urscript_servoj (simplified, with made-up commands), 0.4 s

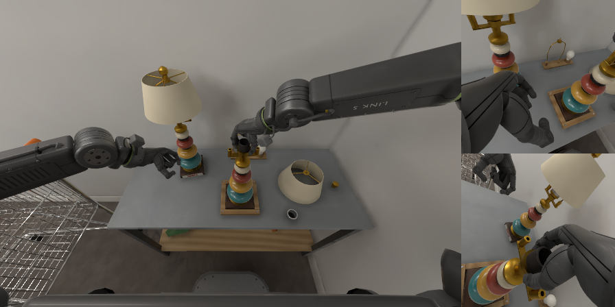R joints 130 36 -125 122 -90 34 -142, 453 -39 325, 0 0 -100, 66 75 0, 35, tips 12 15 104, 20 63 105, 5 63 105, -8 34 53, -18 33 48. L joints 95 78 -101 131 88 -45 71, 411 162 272, -25 -64 -72, -95 3 31, 23, tips 13 -15 91, 14 -64 91, 5 -37 63, -8 -33 55, -18 -33 50. Torso joints 729. Base. Head 0 48. Camera 132 1 657, 67 0 -74, 0 -100 0
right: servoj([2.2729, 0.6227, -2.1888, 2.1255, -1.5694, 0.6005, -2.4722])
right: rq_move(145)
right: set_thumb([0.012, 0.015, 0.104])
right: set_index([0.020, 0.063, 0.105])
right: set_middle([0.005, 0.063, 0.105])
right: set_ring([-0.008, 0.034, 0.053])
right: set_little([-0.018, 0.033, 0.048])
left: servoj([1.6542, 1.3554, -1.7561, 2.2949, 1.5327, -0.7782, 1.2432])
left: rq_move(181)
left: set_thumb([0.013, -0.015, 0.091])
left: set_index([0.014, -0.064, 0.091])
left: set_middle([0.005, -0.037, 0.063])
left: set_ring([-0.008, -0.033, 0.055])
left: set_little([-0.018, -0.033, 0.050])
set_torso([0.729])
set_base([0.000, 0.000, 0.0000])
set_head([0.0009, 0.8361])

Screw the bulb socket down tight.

right: servoj([2.3434, 0.4674, -2.1907, 2.1999, -1.8474, 0.9027, -1.5676])
right: rq_move(196)
right: set_thumb([0.016, 0.041, 0.097])
right: set_index([0.019, 0.051, 0.102])
right: set_middle([0.005, 0.048, 0.101])
right: set_ring([-0.008, 0.034, 0.051])
right: set_little([-0.017, 0.033, 0.045])
left: servoj([1.6542, 1.3518, -1.7562, 2.2935, 1.5310, -0.7788, 1.2464])
left: rq_move(180)
left: set_little([-0.018, -0.033, 0.049])
set_base([0.000, 0.000, 0.0004])
